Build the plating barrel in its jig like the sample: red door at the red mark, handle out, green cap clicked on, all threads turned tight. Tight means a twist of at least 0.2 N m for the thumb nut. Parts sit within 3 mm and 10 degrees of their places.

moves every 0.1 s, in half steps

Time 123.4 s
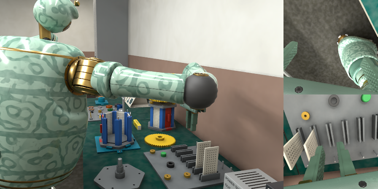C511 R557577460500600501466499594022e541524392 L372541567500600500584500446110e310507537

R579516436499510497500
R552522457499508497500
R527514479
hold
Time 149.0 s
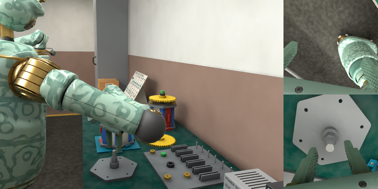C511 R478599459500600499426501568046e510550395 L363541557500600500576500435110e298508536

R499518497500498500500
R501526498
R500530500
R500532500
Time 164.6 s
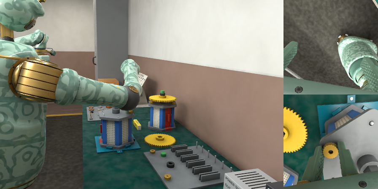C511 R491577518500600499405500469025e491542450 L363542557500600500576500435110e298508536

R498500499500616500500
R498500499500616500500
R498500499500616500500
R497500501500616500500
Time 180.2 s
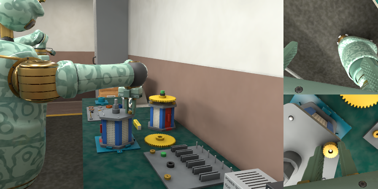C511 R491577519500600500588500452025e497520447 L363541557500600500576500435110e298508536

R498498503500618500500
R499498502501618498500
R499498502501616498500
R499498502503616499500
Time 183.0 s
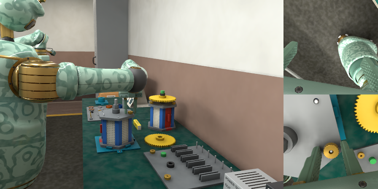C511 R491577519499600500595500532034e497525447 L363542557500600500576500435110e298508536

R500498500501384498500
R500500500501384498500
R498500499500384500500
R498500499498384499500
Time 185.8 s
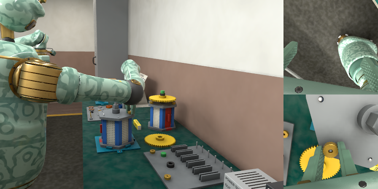C511 R491578519500600499435500576025e494537449 L363542557500600500576500435110e298508536

R496498500500616500500
R496498500500616500500
R496498500502618501500
R496498500502618501500
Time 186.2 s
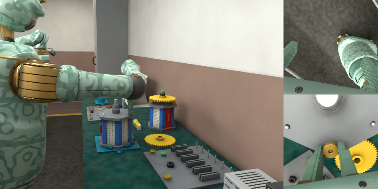C511 R491578519500600500518500598025e496532448 L363541557500600500576500435110e298508536

R497498501500616500500
R496498502500616500500
R496498502502616501500
R496498502502616501500
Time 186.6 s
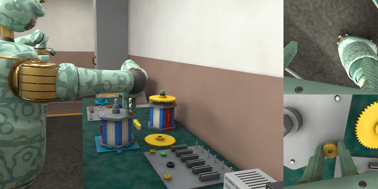C511 R491578519500600500588500548025e497527448 L363541557500600500576500435110e298508536

R496498502502616501500
R496498502502616501500
R498498503500618500500
R498498503500618500500
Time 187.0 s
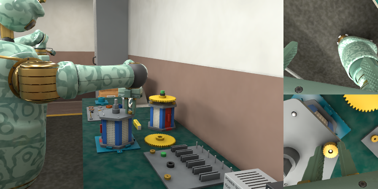C511 R491578519500600499592500462025e497521448 L363541557500600500576500435110e298508536

R498498503503618499500
R499498502503616499500
R499498502501616498500
R499498502500616500500
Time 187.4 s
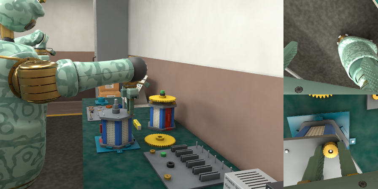C511 R490578519500600500529500404025e497516448 L363541557500600500576500435110e298508536

R499498502502616501500
R499496502501614498500
R499496502501594498500
R499496502502570501500
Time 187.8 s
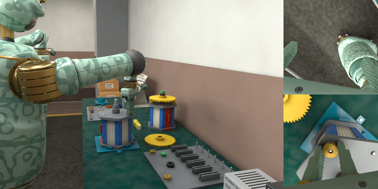C511 R490577519500600500454500411025e495511449 L363542557500600500576500435110e298508536

R500496500502538501500
R500496500501512498500
hold
hold
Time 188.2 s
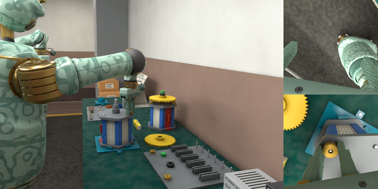C511 R490577519500600500444500417025e495510449 L363541557500600500576500435110e298508536

R500496500500500500510
hold
hold
R498500499
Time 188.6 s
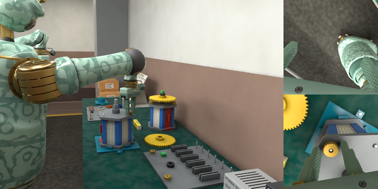C511 R490577519500600500444500417035e495510449 L363541557500600500576500435110e298508536

R498500499500492500500
R498500499500456500500
R498500499500418500500
R501500498500400500500
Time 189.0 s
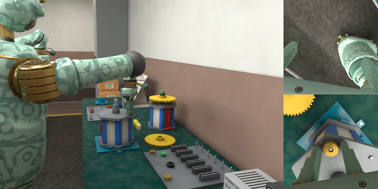C511 R490577519500600500483500401035e496512449 L363542557500600500576500435110e298508536

R501500498500396500500
R501500498500396500500
R501500498500398500500
R498500499500398500500
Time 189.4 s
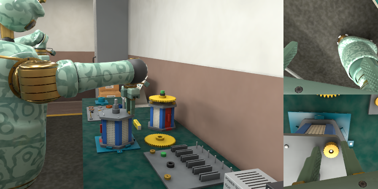C511 R490577519500600501558501419035e497518448 L363542557500600500576500435110e298508536

R498500499500396500500
R498500499500398500500
R500500500500398500500
R500498500498398499500
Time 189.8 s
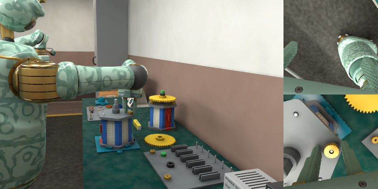C511 R490578519499600501597501474035e497523447 L363541557500600500576500435110e298508536

R500500500499396497500
R498500499500396500500
R499500497500400500500
R501498498500416500500
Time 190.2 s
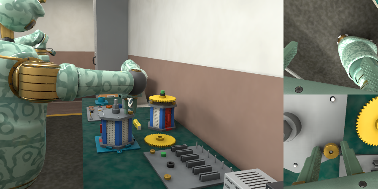C511 R490578519500600500587500550035e497528448 L363541557500600500576500435110e298508536

R500498500500438500466
R498500499500466500500
hold
hold
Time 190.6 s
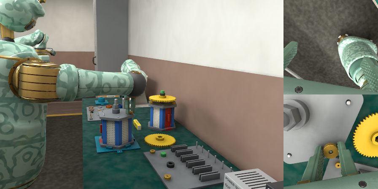C511 R490578519499600500568500573025e496529448 L363542557500600500576500435110e298508536

R500500500501508498500
R500500500501542498500
R498500499500580500500
R498500499500596500500
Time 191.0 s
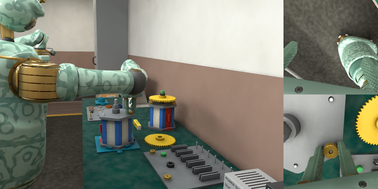C511 R491578519500600500592500539025e496527448 L363542557500600500576500435110e298508536

R498500499500596500500
R498500499500598500500
R498500499500596500500
R498500499500586500500
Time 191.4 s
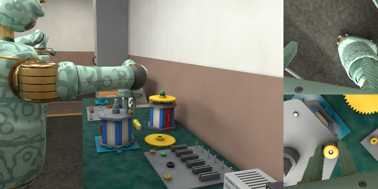C511 R491578519500600500597500476025e497523448 L363542557500600500576500435110e298508536

R497500498500574500500
R497500498500570500500
R497500498500568500500
R496500500502568501500
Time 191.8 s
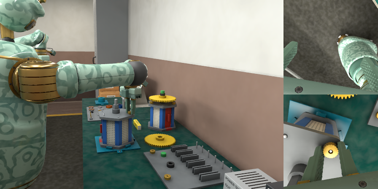C511 R491578519500600500566500425025e497519448 L363541557500600500576500435110e298508536

R497500501502568501500
R499498502500568500500
R499498502500570500500e496476500
R497498501502570501500
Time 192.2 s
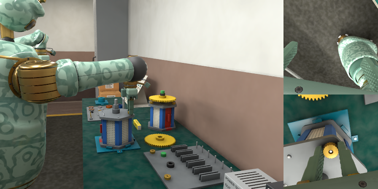C511 R491578519500600500520500402026e496516448 L363541557500600500576500435110e298508536

R497498501502570501500
R499498502500570500500
R500498500500564500500
R500498500501540498500
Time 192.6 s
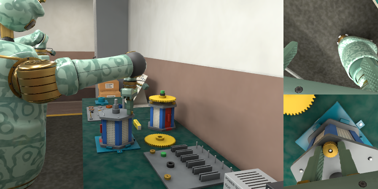C511 R490578519500600500472500404025e496512448 L363542557500600500576500435110e298508536

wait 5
R502496501
hold
hold
R503496499500516500500
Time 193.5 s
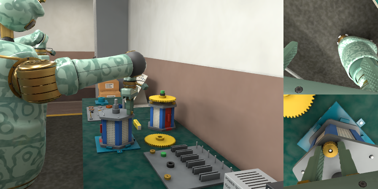C511 R490578519500600500470500405025e495512448 L363541557500600500576500435110e298508536

R503496499500530500500
R500496500500522500500
R500496500
hold
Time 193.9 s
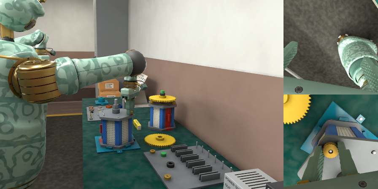C511 R490578519500600500457500410025e495511449 L363541557500600500576500435110e298508536

hold
R500496500501502498510
R500496500501502498509
R500498500500500500500
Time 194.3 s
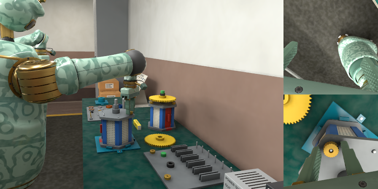C511 R490577519500600500456500410034e495511448 L363541557500600500576500435110e298508536

hold
R498500499500476500500
R498500499500436500500
R499500497500408500500
